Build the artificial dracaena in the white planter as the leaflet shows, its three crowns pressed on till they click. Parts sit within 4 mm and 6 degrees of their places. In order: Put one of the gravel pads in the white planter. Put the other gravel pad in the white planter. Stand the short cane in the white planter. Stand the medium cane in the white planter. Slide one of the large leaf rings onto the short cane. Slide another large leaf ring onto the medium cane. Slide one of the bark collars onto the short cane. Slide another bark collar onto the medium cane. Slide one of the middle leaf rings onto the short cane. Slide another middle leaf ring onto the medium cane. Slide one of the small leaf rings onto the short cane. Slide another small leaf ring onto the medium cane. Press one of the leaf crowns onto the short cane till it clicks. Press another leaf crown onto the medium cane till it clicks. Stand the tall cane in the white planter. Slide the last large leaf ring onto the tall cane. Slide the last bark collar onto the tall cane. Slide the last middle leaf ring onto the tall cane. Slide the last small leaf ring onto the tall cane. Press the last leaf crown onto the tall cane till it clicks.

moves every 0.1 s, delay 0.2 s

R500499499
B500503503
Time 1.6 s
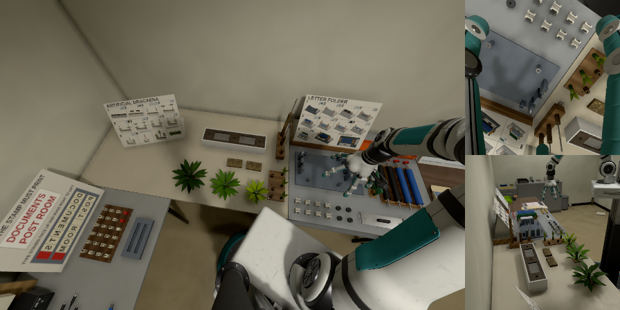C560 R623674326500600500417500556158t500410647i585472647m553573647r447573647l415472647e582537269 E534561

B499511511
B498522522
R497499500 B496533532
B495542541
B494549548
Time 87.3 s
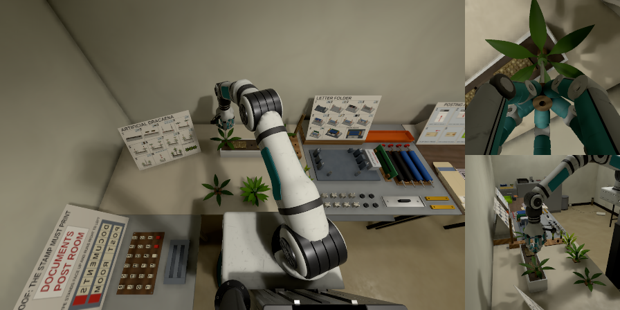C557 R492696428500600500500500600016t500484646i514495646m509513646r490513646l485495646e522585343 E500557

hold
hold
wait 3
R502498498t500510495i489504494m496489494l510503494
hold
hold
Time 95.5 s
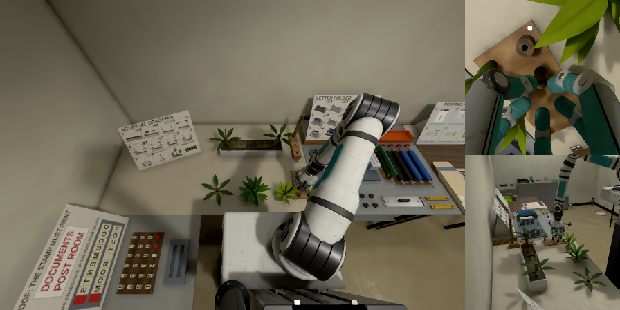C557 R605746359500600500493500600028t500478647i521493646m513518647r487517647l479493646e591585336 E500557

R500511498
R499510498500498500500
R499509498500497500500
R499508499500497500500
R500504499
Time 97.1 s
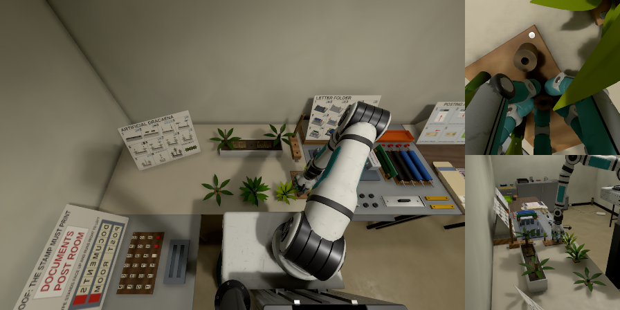C557 R605754358500600500489500599018t500483647i517494647m510515647r490513647l485495647e593592338 E500557

hold
Rl510504494
Rt500508495i490503494m494489493r506491494l507503495
Rt500507497i492502496m495491495r505493496l505502497
hold
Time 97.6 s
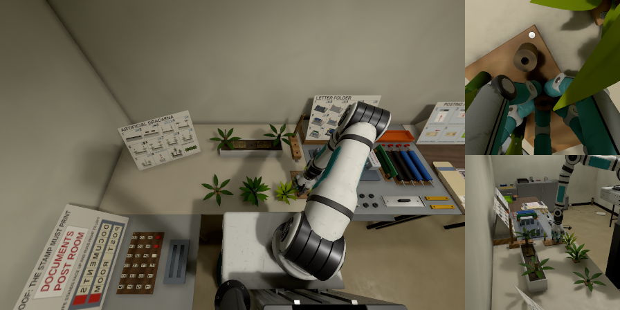C557 R605754358500600500489500599015t500485647i516495646m509514646r492512646l487495645e593592338 E500557

Rt500507496
R500497499t500508496m496491495
R500493500500502500500
R499488500500504500500
R498485500
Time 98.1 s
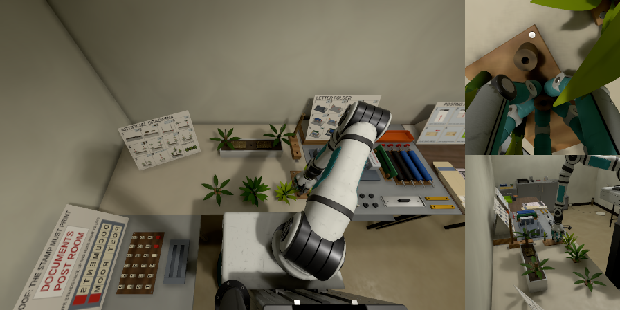C557 R605753358500600500489500599015t500484647i516495646m510514646r491512646l486495645e593591338 E500557

R497483500
R496481499
R496477500
R496473501
R494470505
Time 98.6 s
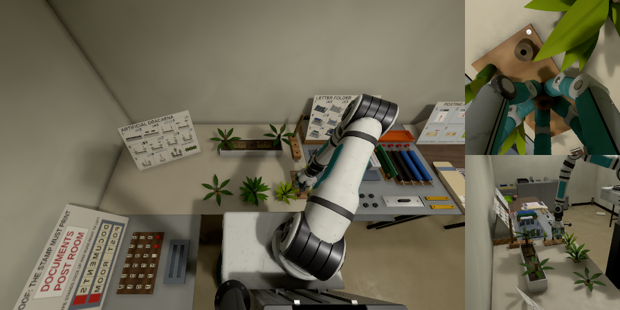C557 R604744358500600500492500600015t500484647i516494646m510513647r491512646l486495645e591584336 E500557

R492467512
R490464521
R487462529
R486461535i491503495m495490495r505492495
R485461537500499500500t500509495i490504494m495489494r505491494l506503497
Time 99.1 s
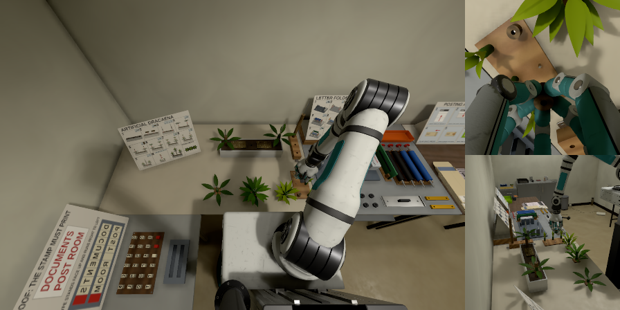C557 R600727366500600500492500600015t500484647i516494646m510513646r491512646l486495645e584571333 E500557

R485462538t500510494i489504493m494488493r506490493l507503496
R485463538i488504493l508504496
R485464538500499501500t500511494m493487492r507489493
R486465539i488504493
R486465540
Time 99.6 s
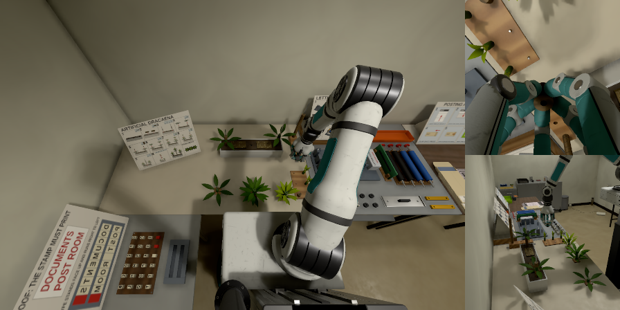C557 R592707386500600500491500600015t500485646i516495646m510513646r491511646l486495645e573561330 E500557

R485465540500499500500
R485466540
R485467541
R485469541
R485471541
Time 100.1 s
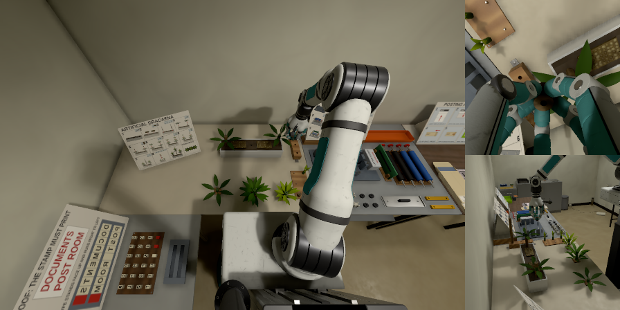C557 R583688408500600499490501599015t500485646i516495646m509513646r491511646l486495646e566560332 E500557

R486478536501499500500
R490488528
R494500517
R498511507
R500513501
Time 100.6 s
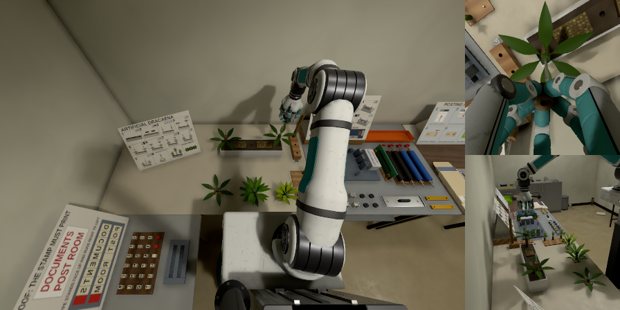C557 R576678427500600500489500599015t500485646i516495646m509513646r491511646l486495646e561567337 E500557

hold
hold
hold
hold
hold
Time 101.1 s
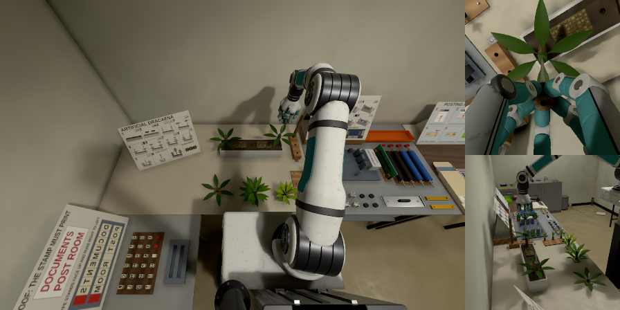C557 R576682428500600500489500599015t500485646i516495646m509513646r491511646l486495646e561570339 E500557

hold
R501499498
Ri487503493m494486492
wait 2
R501505499
R501511499499500501500
R501511499
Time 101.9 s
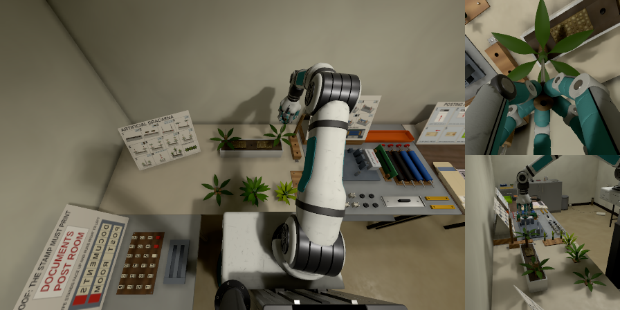C557 R576682428500600500489500599015t500485646i516494646m510513646r491511646l486495646e561570339 E500557

R500508499
R500507499
R500507498
hold
R501501499
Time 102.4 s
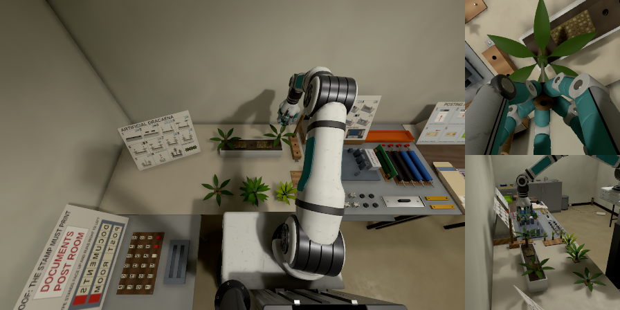C557 R576687428499600499489501599015t500485646i516494646m510513646r491511646l486495646e562573341 E500557

hold
hold
R500511499
R500524499
R500530499
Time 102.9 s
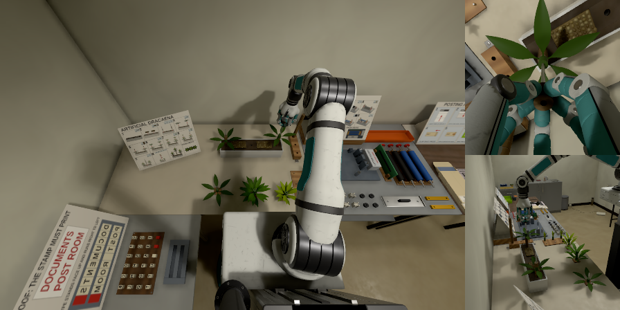C557 R576688428499600499489501599015t500485646i516494646m510513646r491511646l486495646e562574341 E500557

R500529499
R500529499
R500528499i488505493r506490494l507503496
R501519499
R501508498t500508496i491503495m495489494r505492496l506502497
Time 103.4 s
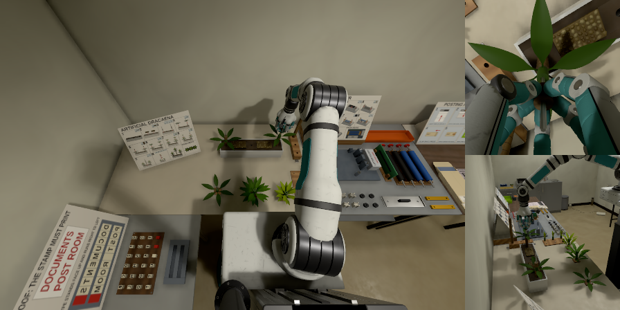C557 R576703428499600499489501599015t500485646i516494646m510513646r491511646l486495646e563583346 E500557

R500501498t500503498i497501498m498496498r502497498l502501499
R500500499t500499500i500499500m501500500r500500499l499500500
Ri500499500m500501500r500501500
Ri501500500m500501500r499501500l499500500
Rt500499500m501501500l499500500
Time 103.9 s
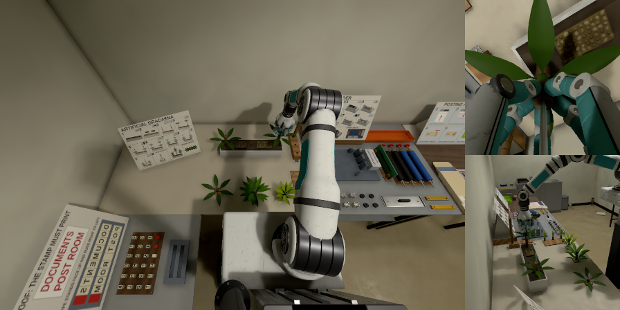C557 R576709428499600499489501599017t500483647i517494646m510514647r491512646l485495646e563586347 E500557

Rt500497499i503499499m502502499r498502499l497499499
Rt500494499i505498500m503504499r497504500l495499500
Rt500495500r497505501l495499501
Ri503499501l496499501
Ri500500501m501501501
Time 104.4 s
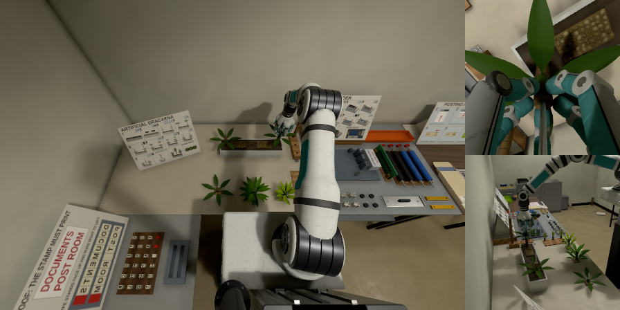C557 R576709428499600499489501599023t500480646i520493646m512516646r489515646l482494645e563586347 E500557

Rr499501500
Ri499501500
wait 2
R500486499
R500472499
R501459499
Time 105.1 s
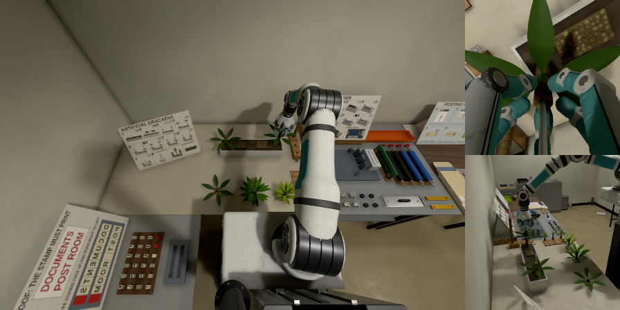C557 R576707428499600499489501599030t500477647i522493647m514519647r487518647l479493646e563585346 E500557

R501455498t500502500i498500500m499498500r501499500l501500500
R500460498t500501499i498500499m499498499r501499499
R498471495500499500500t500506497i491503496m494492496r506492496l508503496
R493485485500498500500t500501500i499501500m499499500r501499500l501500500
R488495475500496500500t500501500i499501499m499498499r501499499l502501499
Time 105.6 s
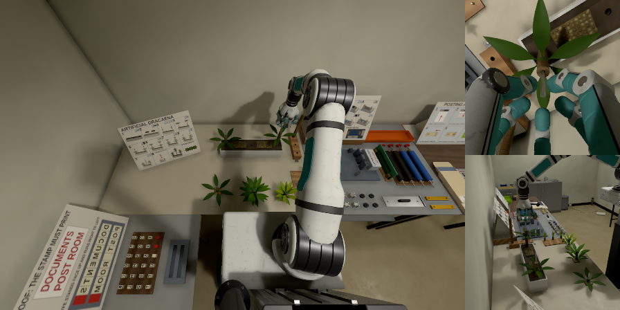C557 R576688428499600500488500599025t500479645i519494645m512516646r488516645l481494646e562573341 E500557

R482504463500495500500t500506497i491503495m494492495r506492495l510503495
R477510456500494500500t500499501i501499501m500501501r499501501l498499501
R476515453500492500500t500499501i501500501m500500501r499501501l499500501
R476517453499492500500t500504498i495502497m496495497r503496497l505502497
R476519453499492500500t500499500i502499501m501501501r499502501l497499501
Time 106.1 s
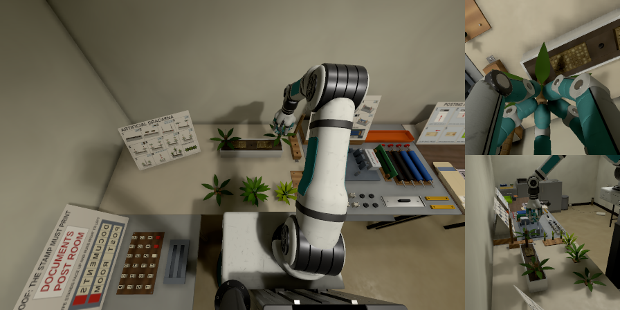C557 R566691409500600500478500598018t500481646i516495645m509513645r490513645l484495645e557560333 E500557

R477520453500492500500t500503499i496501499m498497498r502497499l503501499
R477520453500491501500t500505497i492502496m495494495r505493496l507502496
R477520454500491501500t500507496i490503494m494492494l510503494
R477522455500491500500t500495502i506499503m504505503r497505503l494498503
R478522455500491500500t500494504i509498505m506508505r495507504l491498505
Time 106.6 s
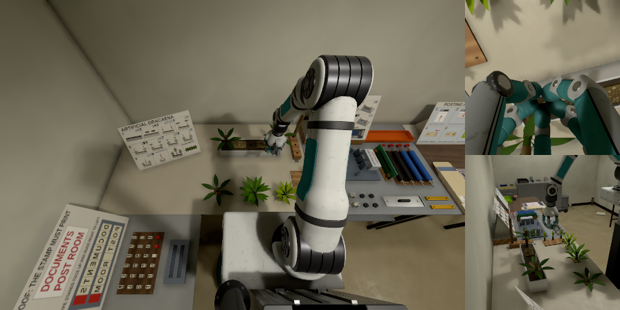C557 R554700386500600500464500593007t500486643i510496642m506508642r493509642l489496642e553554328 E500557

R478523455499492500500r496506504
R478524455499492500500
R478526456500492501500
R479526457500492501500
R482527462500494500500
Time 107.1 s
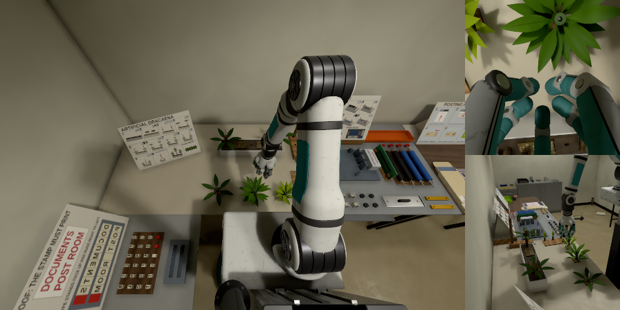C557 R542713362500600499450501587022t500481646i518494646m511515646r489515647l482494646e545554328 E500557

R485527469500495500500
R492526480500496501500
R498521491
R501512498
R501503500500500500500
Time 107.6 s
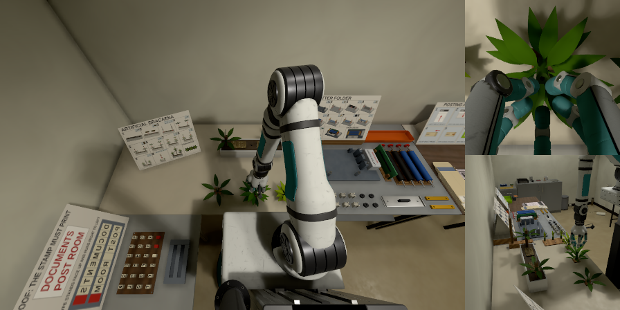C557 R534728347500600500442500581022t500481646i518494646m511516646r489515647l481494646e537563335 E500557

hold
hold
R500506499
R500512500501499500500
R501515500
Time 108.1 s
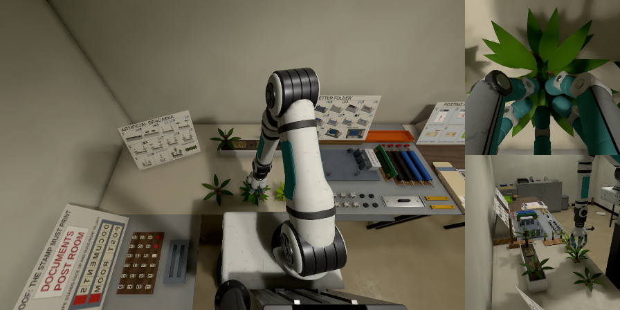C557 R534730347500600500442500581022t500481646i518494646m511516646r489515647l481494646e536566337 E500557

R501515499
R501512499
R501509499t500501500i499501500m499499500r501499500l501500500
R501505499t500504500i496502500m497497500r503496500l504501500
R501502499t500504500i495501500
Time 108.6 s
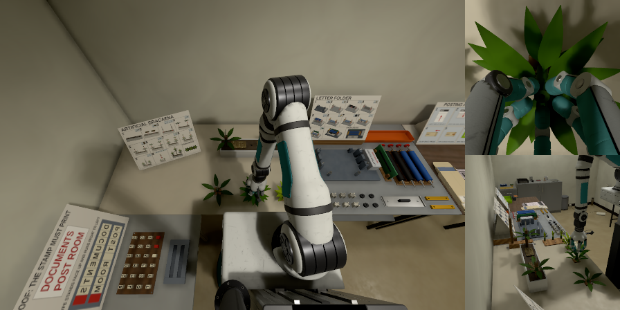C557 R534738347500600500441500581022t500481646i518494646m511516646r489515647l481494646e535573341 E500557

R501501500t500504500i495501500m497496500r503496500l504501500
R501502500t500501500i498500499m500499500r501498499l501500500
Rt500503498i494502496m497496497r504494496l505502497
Rt500507496i490504494m494492494r507490493l510503494
Rt500509495i488505493m493490493r509488492l512504493
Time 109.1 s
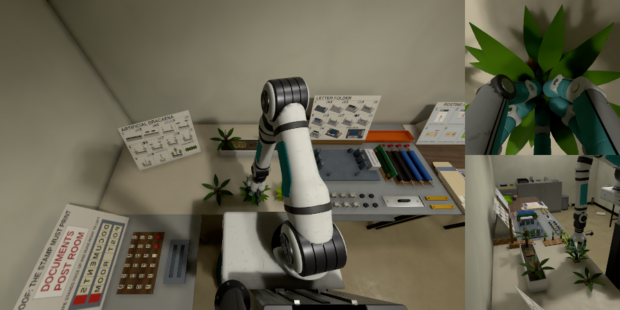C557 R534740347500600500441500581015t500484647i514495647m509512647r491512647l485495646e535575342 E500557

Rm494491494r508489492l511503494
hold
Rl510503494
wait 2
R501488498
R500476499
R499470503
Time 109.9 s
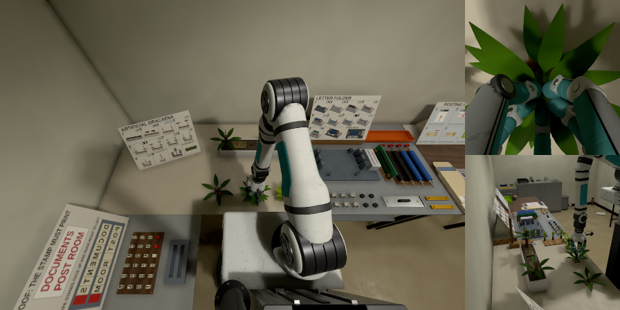C557 R534739347500600500441500581012t500485646i514495646m508511645r492511646l486496645e535575342 E500557

R497471507500499500500
R490470519500497500500
R484469530500497500500
R481469538500496500500
R480470540500496500500
